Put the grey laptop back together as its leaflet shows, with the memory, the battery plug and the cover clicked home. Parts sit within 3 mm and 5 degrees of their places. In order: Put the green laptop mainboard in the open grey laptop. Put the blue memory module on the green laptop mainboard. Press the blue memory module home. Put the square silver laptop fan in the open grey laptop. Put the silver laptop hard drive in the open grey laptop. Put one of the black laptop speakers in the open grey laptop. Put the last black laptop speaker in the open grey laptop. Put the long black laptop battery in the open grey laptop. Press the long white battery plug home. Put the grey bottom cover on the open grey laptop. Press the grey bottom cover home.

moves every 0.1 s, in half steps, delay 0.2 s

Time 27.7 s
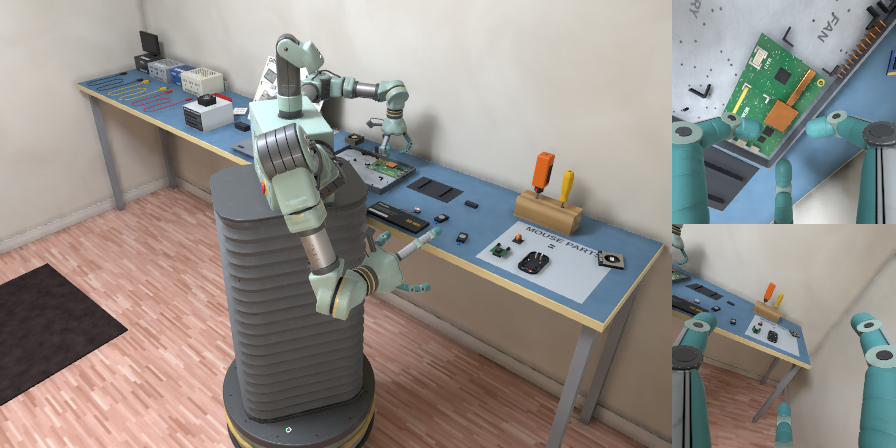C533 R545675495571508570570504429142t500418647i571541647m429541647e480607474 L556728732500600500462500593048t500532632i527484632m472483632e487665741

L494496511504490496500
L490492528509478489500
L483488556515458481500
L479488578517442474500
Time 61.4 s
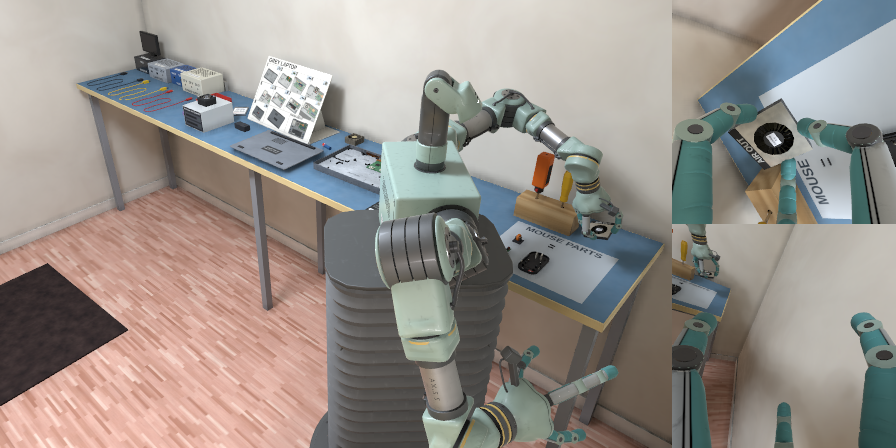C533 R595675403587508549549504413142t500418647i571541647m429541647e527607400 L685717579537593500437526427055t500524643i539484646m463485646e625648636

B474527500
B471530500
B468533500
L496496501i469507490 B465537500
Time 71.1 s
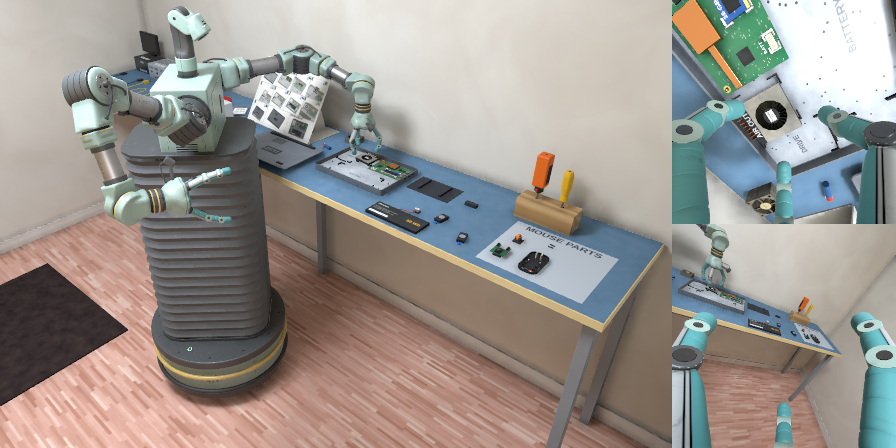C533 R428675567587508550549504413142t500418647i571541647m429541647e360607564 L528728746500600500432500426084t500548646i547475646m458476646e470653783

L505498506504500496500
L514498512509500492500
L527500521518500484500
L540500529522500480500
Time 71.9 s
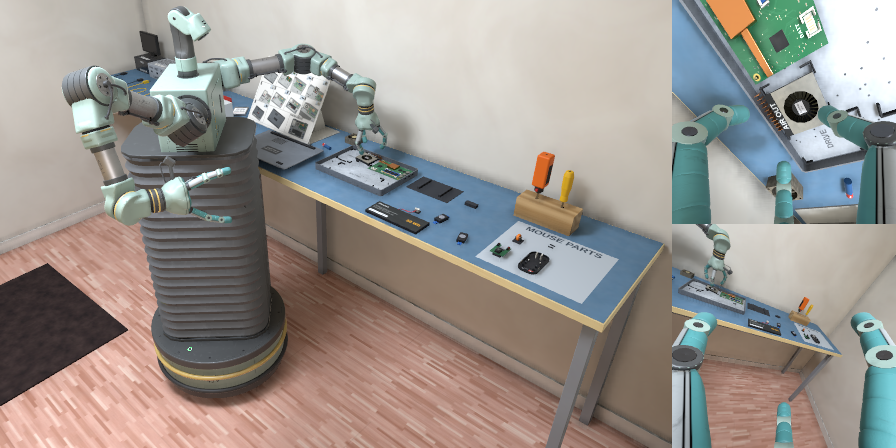C533 R428675567587508550549504413142t500418647i571541647m429541647e360607564 L536729751513598514434519428081t500548646i542476646m458476646e471651780

L508520509
L501518504
L499512501
L499510499
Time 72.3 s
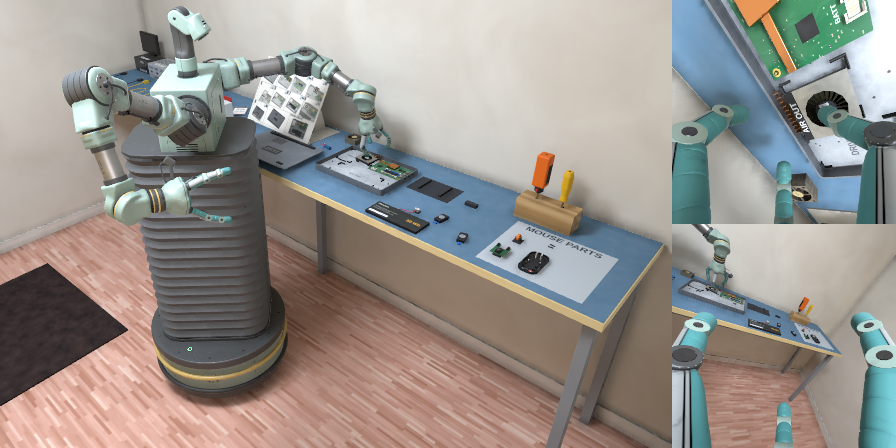C533 R428675567587508550549504413142t500418647i571541647m429541647e360607564 L540732754519596522435529429081t500548646i542476646m458476646e472653778

L500508497
L502508496t500502501
L503508494t500503501
L506508495t500504501
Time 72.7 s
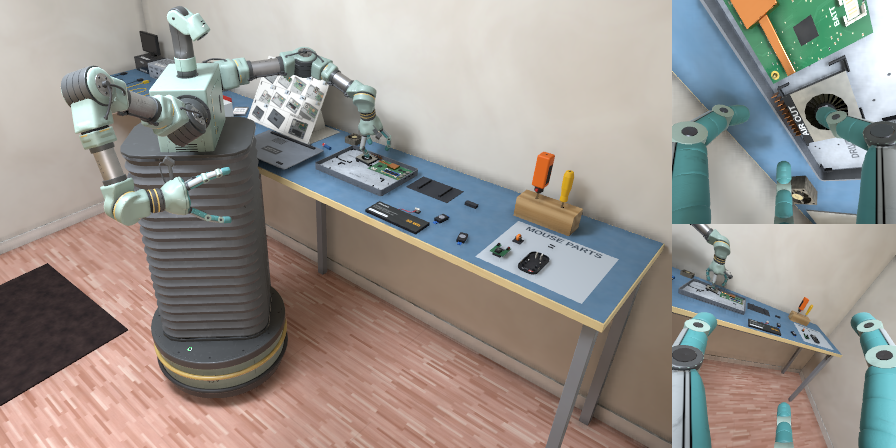C533 R428675567587508550549504413142t500418647i571541647m429541647e360607564 L540732753519596521435529429079t500545646i542476646m458476646e473654777

L507506493t500505501
L506506495t500506501
L503506494t500506501
L502506496t500507501
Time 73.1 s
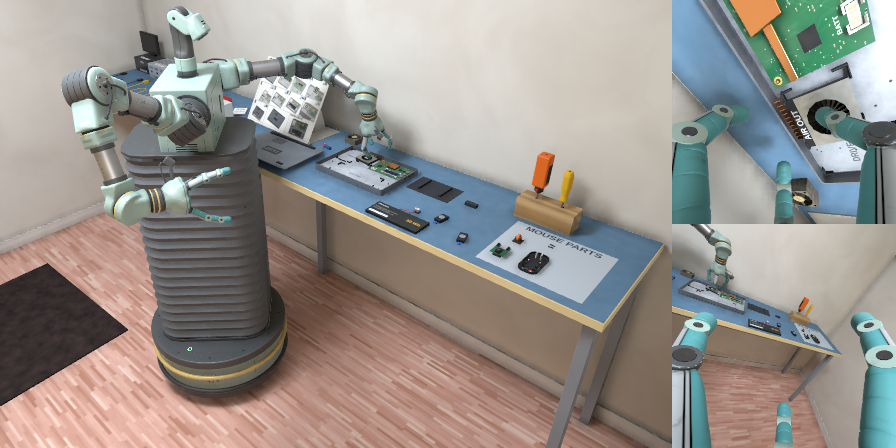C533 R428675567587508550549504413142t500418647i571541647m429541647e360607564 L542732752519596521435528429079t500545646i542476646m458476646e473654775

hold
Lt500507501
L499502501t500507501
L497496503
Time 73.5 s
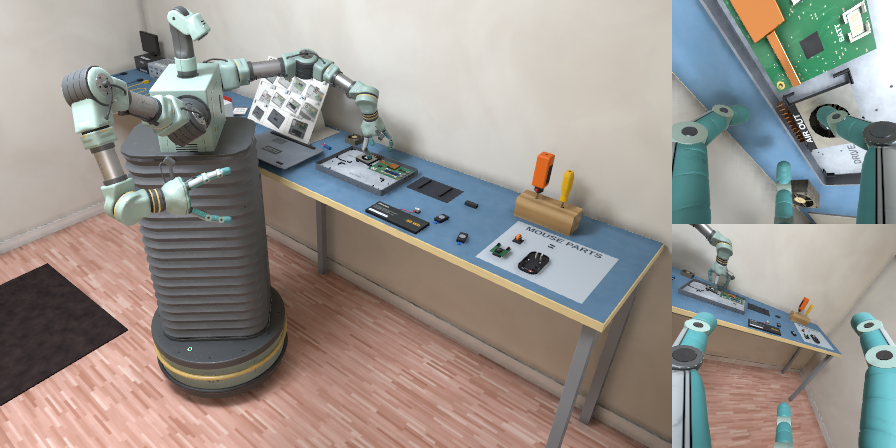C533 R428675567587508550549504413142t500418647i571541647m429541647e360607564 L543732751519596521435529429080t500547646i542476646m458476646e474654774

L493488501500500500500t500506501
L486480497496500504500
L474476489488500508500t500502500
L464474481481500515500t500497499
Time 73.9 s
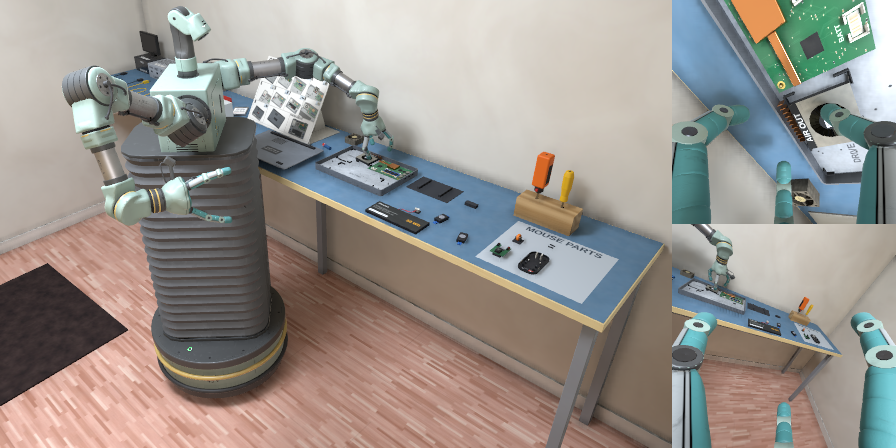C533 R428675567587508550549504413142t500418647i571541647m429541647e360607564 L542732751519596521435528429084t500552647i542476646m458476646e474654774

L450482475475500520500t500495499
L447490475473500524500
L454494477475500523500
L465496483481500518500
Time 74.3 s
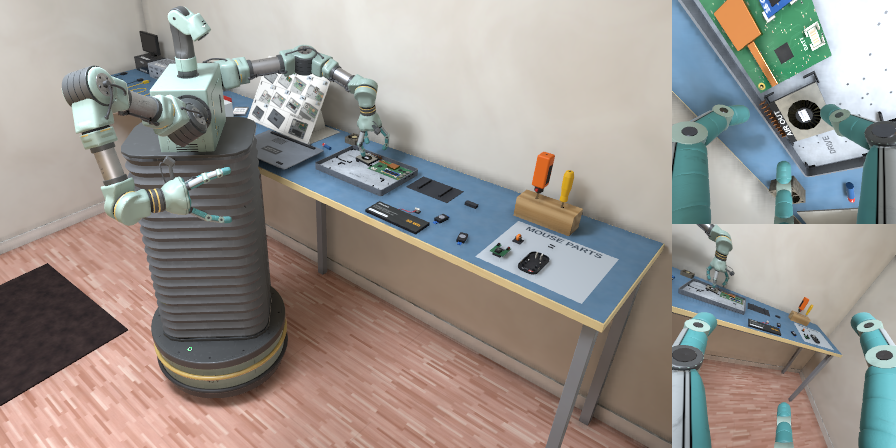C533 R428675567587508550549504413142t500418647i571541647m429541647e360607564 L536728747510599510433514427082t500550647i542476646m458476646e473652777

L481496491
hold
hold
hold
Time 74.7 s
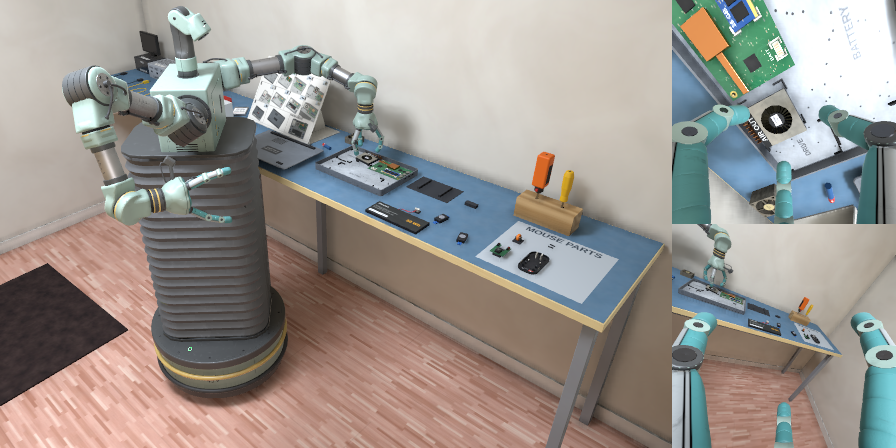C533 R428675567587508550549504413142t500418647i571541647m429541647e360607564 L530728744500600500432500426081t500549646i542476646m458476646e471652780

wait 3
L497498503
hold
hold
L496502504496500496500
L491506502492500491500
L487516501484500482500
L486520499478500479500
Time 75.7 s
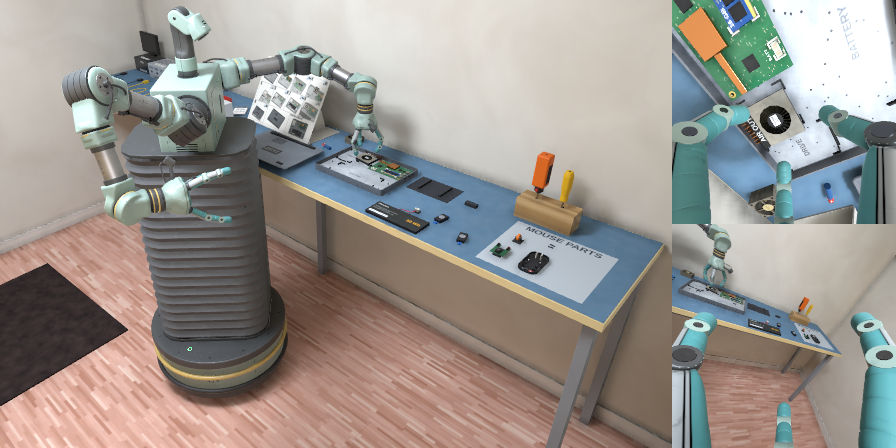C533 R428675567587508550549504413142t500418647i571541647m429541647e360607564 L530728744501600500432500426081t500549646i542476646m458476646e471653780

L484526501478500479500
L489526499482500484500
L494524497489500488500
L499518496
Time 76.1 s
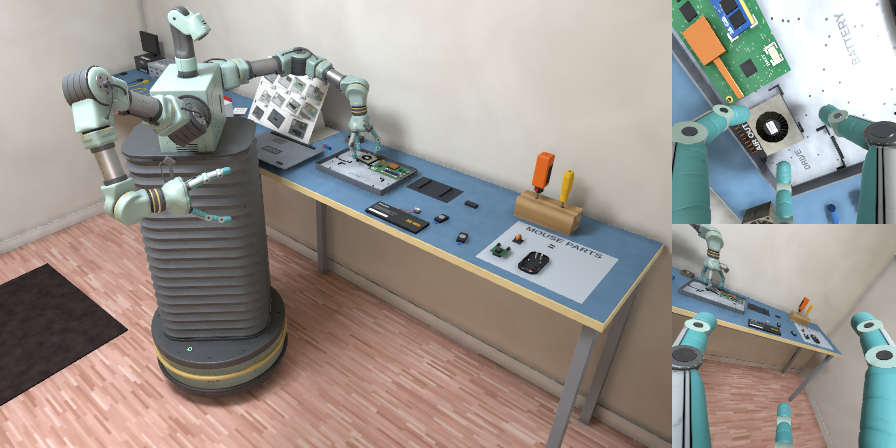C533 R428675567586508550549504413142t500418647i571541647m429541647e360607564 L529732744511599489433500426081t500549646i542476646m458476646e466657790

L503510494
L506504495
L506500495
L506496495
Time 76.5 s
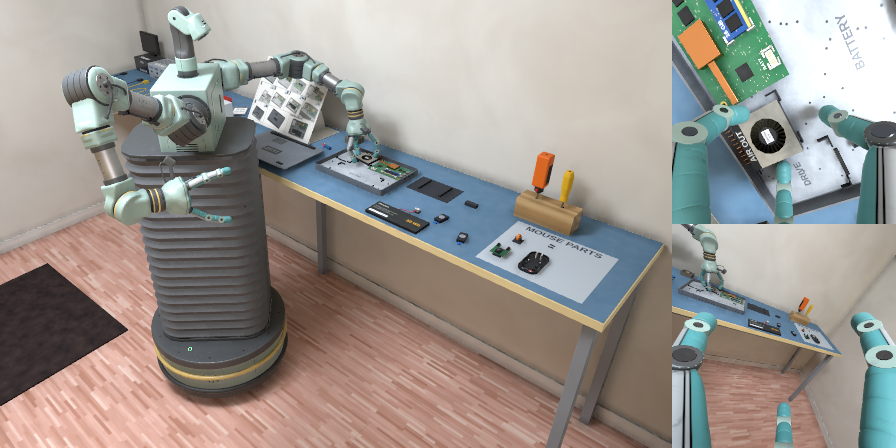C533 R428675567587508550549504413142t500418647i571541647m429541647e360607564 L528735743516597485433500426081t500549646i542476646m458476646e464661793

L505496493
L506494495
L504496496
hold
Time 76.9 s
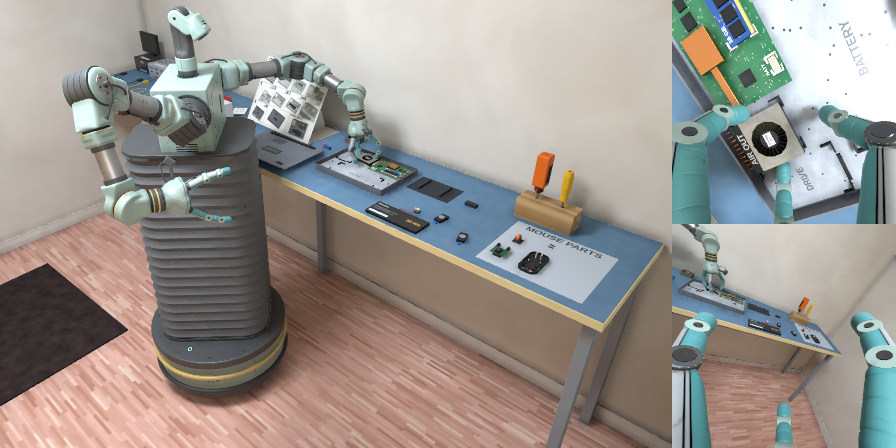C533 R428675567587508550549504413142t500418647i571541647m429541647e360607564 L530736741516597484432500426081t500549646i542476646m458476646e465661791

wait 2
L497496503
L496494504
L494488505
L493482507501500501500
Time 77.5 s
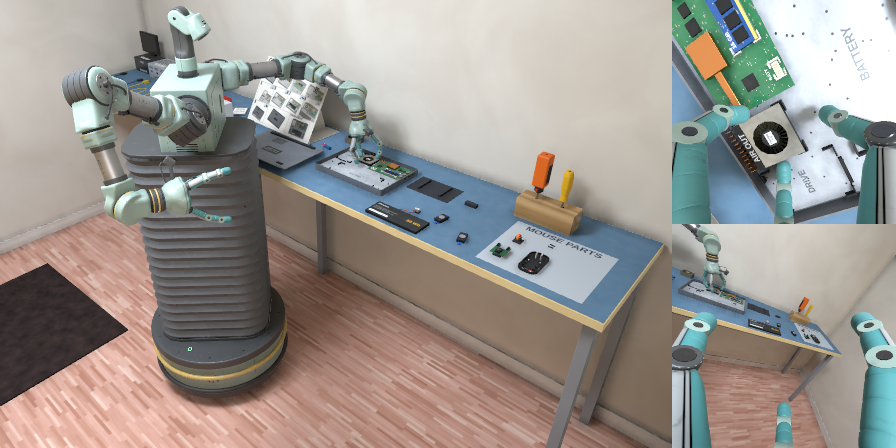C533 R428675567587508550549504413142t500418647i571541647m429541647e360607564 L531735741516597484432500426081t500549646i542476646m458476646e466661791

L495474510507500507500
L498470510512500513500
L501470510518500519500
L501474510519500521500
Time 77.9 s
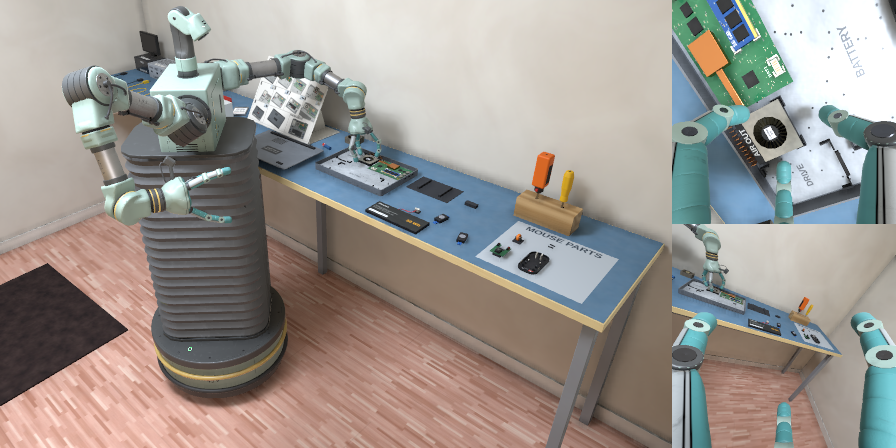C533 R428675567587508550549504413142t500418647i571541647m429541647e360607564 L530733742515598486433500426081t500549646i542476646m458476646e466659791

L502480511518500519500
L501486510513500515500
L498492507508500509500
hold
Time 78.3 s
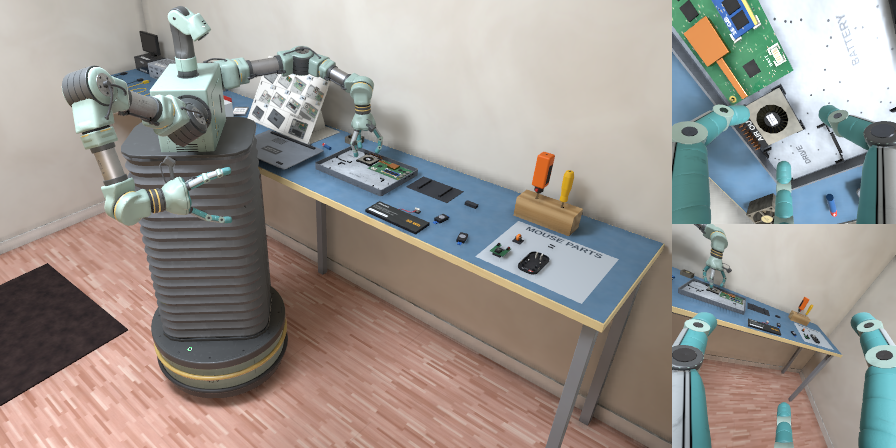C533 R428675567587508550549504413142t500418647i571541647m429541647e360607564 L530729744504600496433500426081t500549646i542476646m458476646e470654783

hold
hold
hold
L478494506500490497500t500504500i504498500m496498500
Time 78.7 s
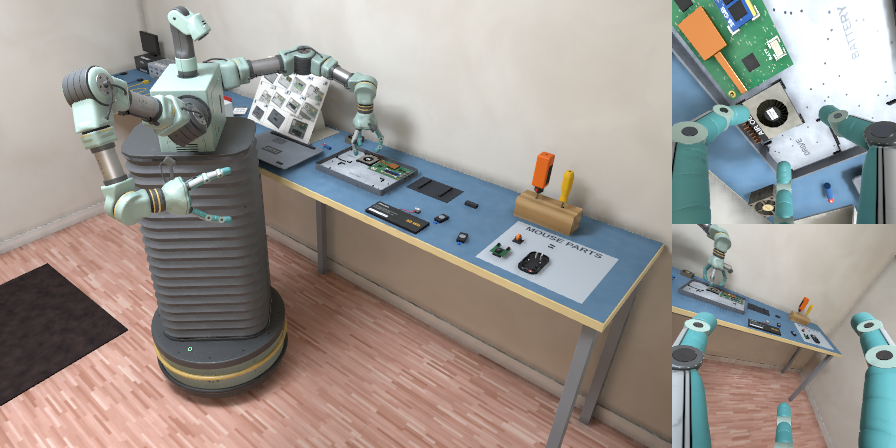C533 R428675567587508550549504413142t500418647i571541647m429541647e360607564 L530728744500600500433500426081t500549646i542476646m458476646e471653780

L454490512500478492500
L420482525499462484500t500504500i504498500
L396476535497450479500
L376472548496436474500i501499500
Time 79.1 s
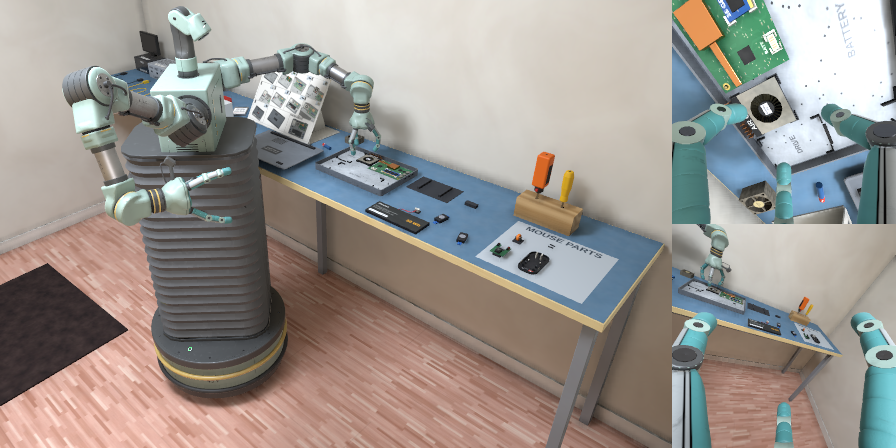C533 R428675567586508550549504413142t500418647i571541647m429541647e360607564 L526727745503600500438502421088t500552646i545475647m455474647e470652784

L363470557493422471500
L354470568491414470500
L349468578489406473500
L349468586487404480500
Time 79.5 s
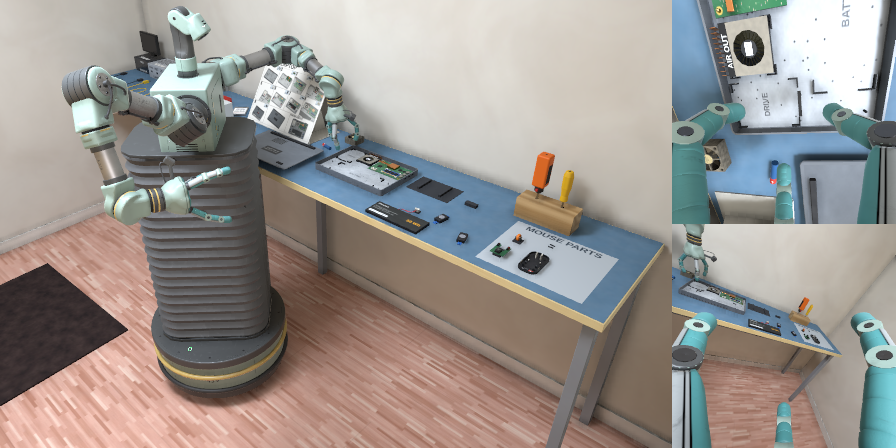C533 R428675567587508550549504413142t500418647i571541647m429541647e360607564 L505723754519598502474507404090t500553647i546474647m454474646e455649804

L353468591486402491500
L357468595483402502500
L360468598481400512500
L362470601481400515500
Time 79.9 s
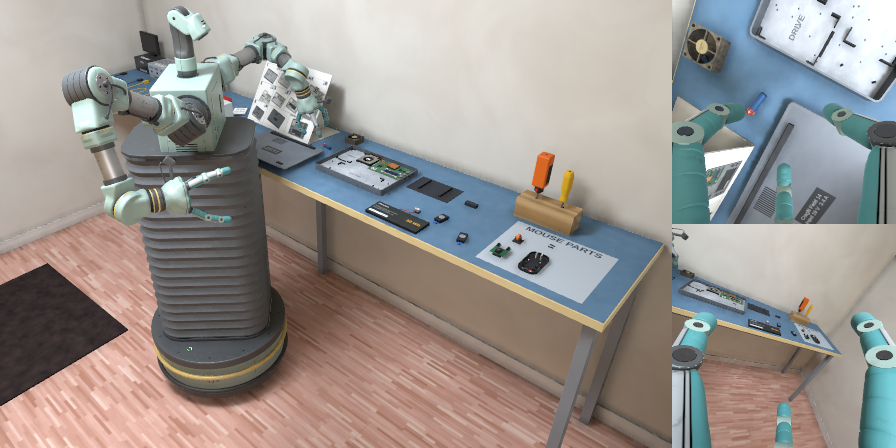C533 R428675567587508550549504413142t500418647i571541647m429541647e360607564 L480717769528596508531499405090t500553646i546474647m454474646e431651823

L365470604482400516500
L368470607482400513500
L367470610484398509500
L369470611490398504500
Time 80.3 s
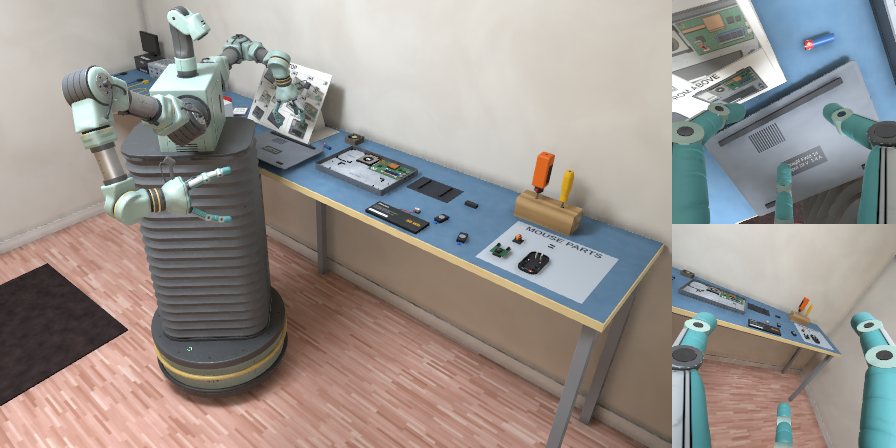C533 R428675567587508550549504413142t500418647i571541647m429541647e360607564 L456712787516598510580493440090t500553646i546474647m454474646e403655832

L370472613494396500500
L373472616502398496500e339542460
L374474617506398492500e342526449
L377474620509398489500e356504439
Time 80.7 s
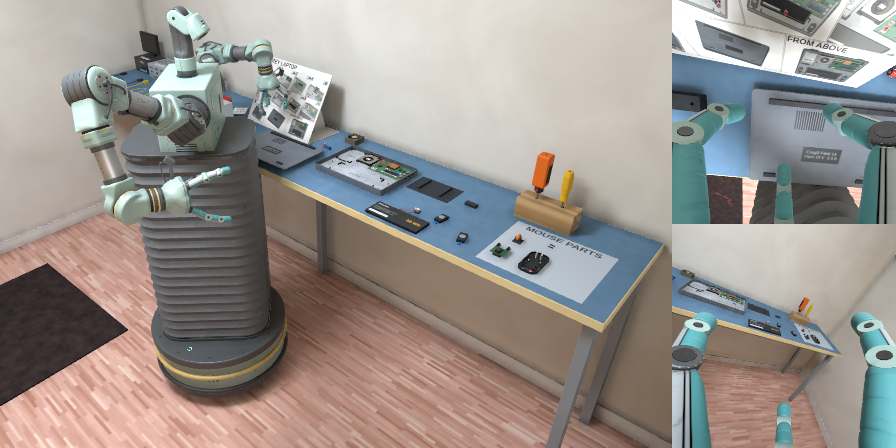C533 R428675568587508550549504413142t500418647i571541647m429541647e360607564 L434707807509599510600492498090t500553646i546474647m454474646e371663832

L381474625509398489500e367482437
L385474629505398490500e392472441
L389478634496400493500e417470451
L397480637486404494500e453476470
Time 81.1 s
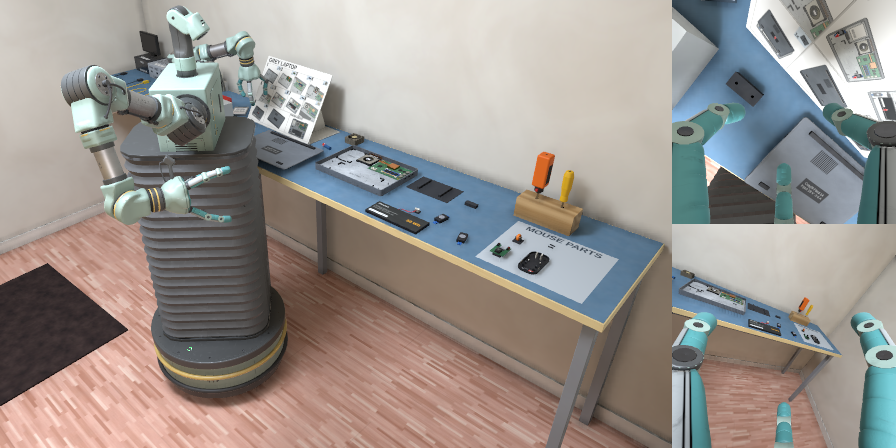C533 R428675568587508550549504413142t500418647i571541647m429541647e360607564 L412703829506598519581484556090t500553646i546474647m454474646e344665822

L407482642476408495500e488476492
L421490645473416495500e518480514
L437502647476430497500e541478530
L454514645482446498500e560480542
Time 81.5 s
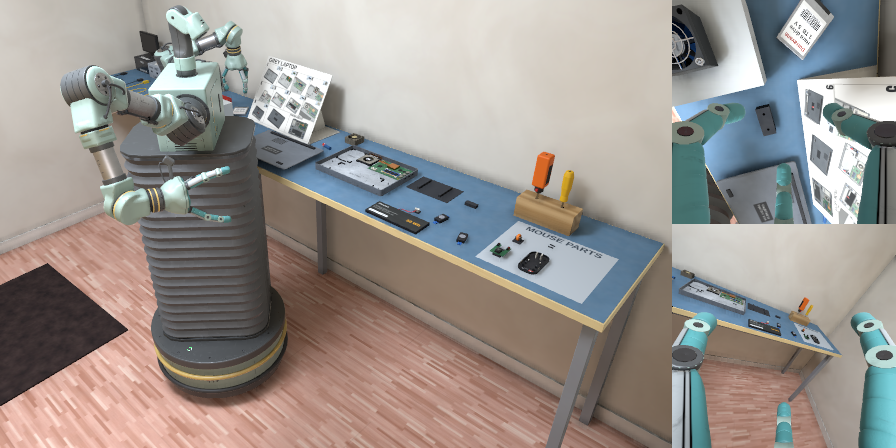C533 R428675567587508550549504413142t500418647i571541647m429541647e360607564 L394700852501599512536489593090t500553646i546474647m454474646e334661815

L471530640489468499500e578490548
L487546628494484500500e588502549
Re499500501 L499568606e586522544
L509588581
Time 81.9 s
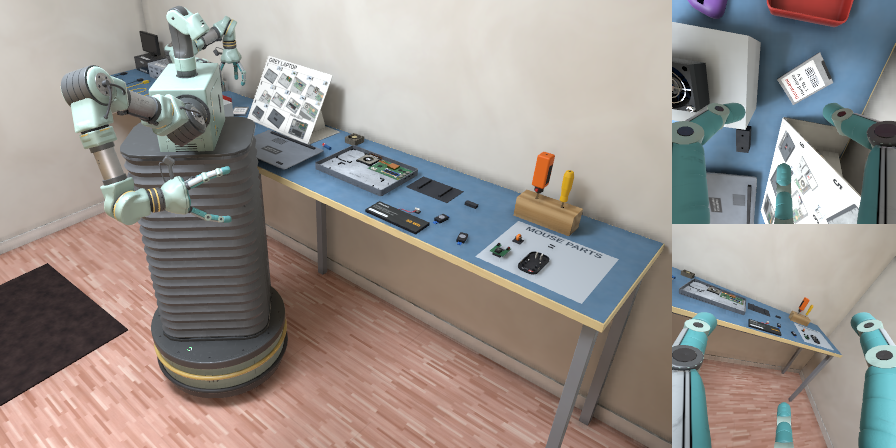C533 R428675568586508550549504413142t500418647i571541647m429541647e360607564 L386703877501600500506500600090t500553646i546474647m454474646e343658821

L513604553
L517604533
L515584519
L511556512
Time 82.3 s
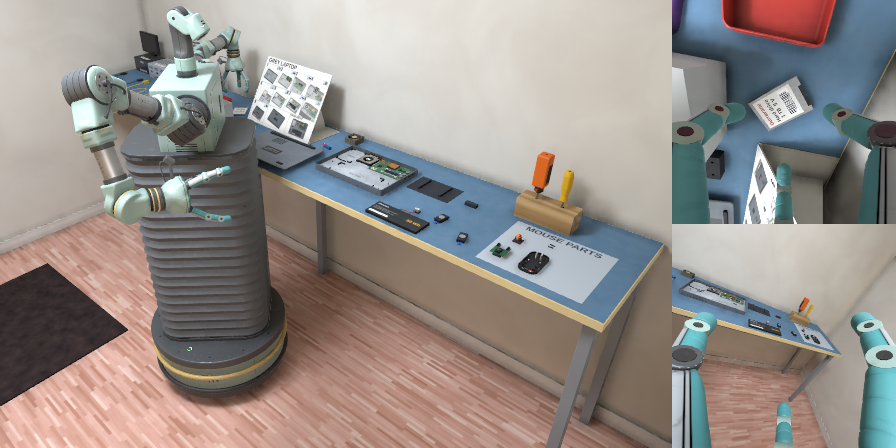C533 R428675568586508550549504413142t500418647i571541647m429541647e360607564 L386719891500600499504501600090t500553646i546474647m454474646e356662828

L506528503
L503510500
hold
hold
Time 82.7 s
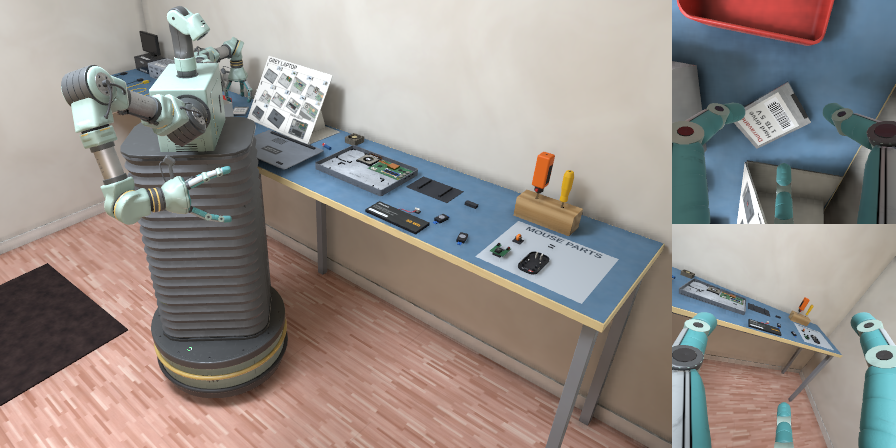C533 R428675568587508550549504413142t500418647i571541647m429541647e360607564 L388729893500600500505500600090t500553646i546474647m454474646e361667829

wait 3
L502496496
hold
hold
L500496497
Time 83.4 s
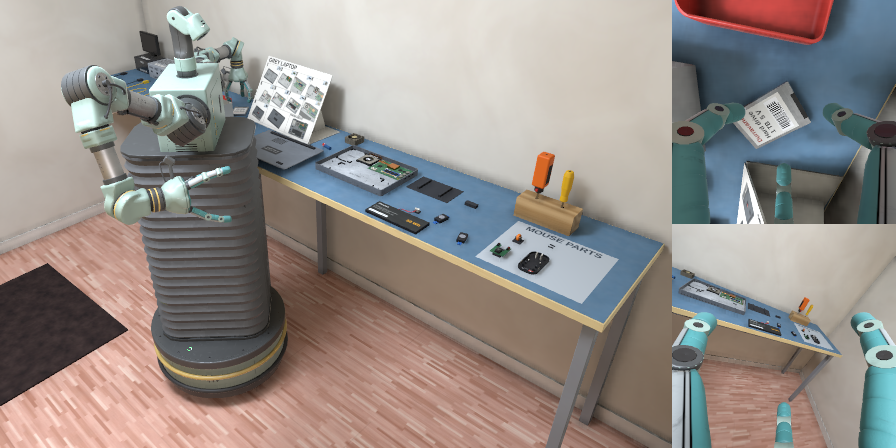C533 R428675568587508550549504413142t500418647i571541647m429541647e360607564 L388729893500600500505500600090t500553646i546474647m454474646e361668829

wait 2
L499508496
L496520493e494518497
L495538488500498500500e492530494
L495548488
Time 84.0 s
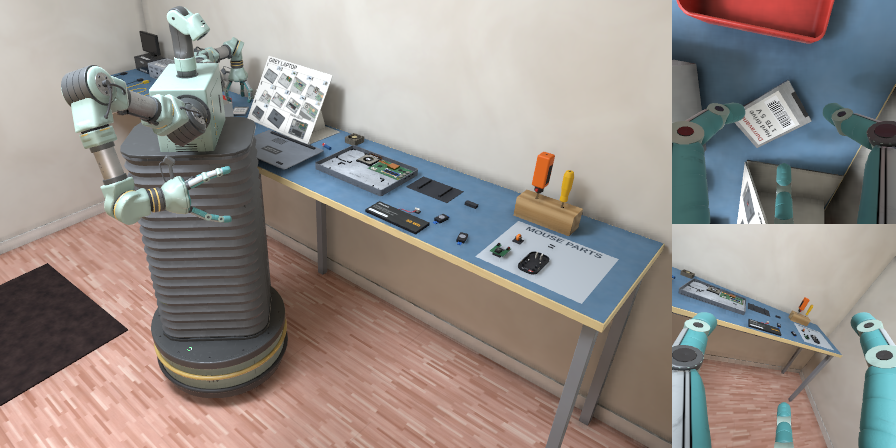C533 R428675568587508550549504413142t500418647i571541647m429541647e360607564 L389729893500600500505500600090t500553646i546474647m454474646e360668829

L495550491
L497544494
L500530497
L499518499
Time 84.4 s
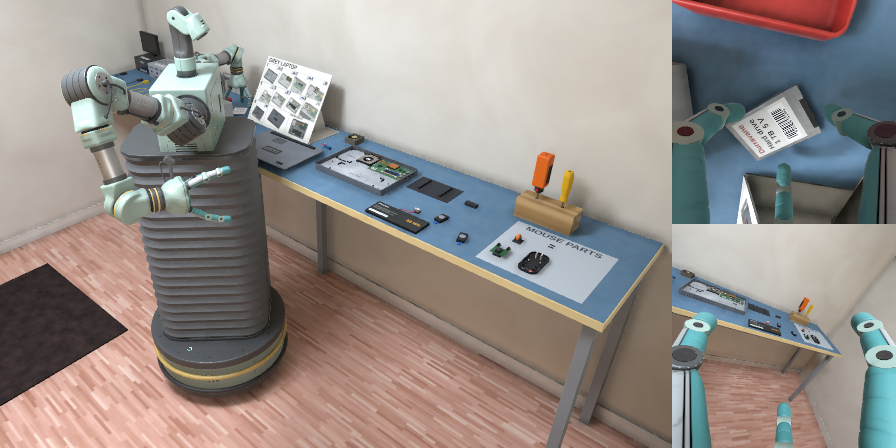C533 R428675568587508550549504413142t500418647i571541647m429541647e360607564 L388737891500600500504500600090t500553646i546474647m454474646e359673827

hold
L499500499
hold
Lt500496500i496502500m504502500
